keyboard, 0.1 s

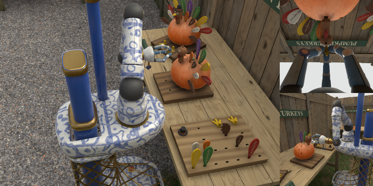R 166 957 1372, 98 -2 20, -18 -50 85, 9, tips 0 -12 145, 11 7 145, -11 6 146. Base. Camera 1230, 0 68 73, 100 0 0

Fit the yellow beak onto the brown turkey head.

> d5 f3 q1 z3
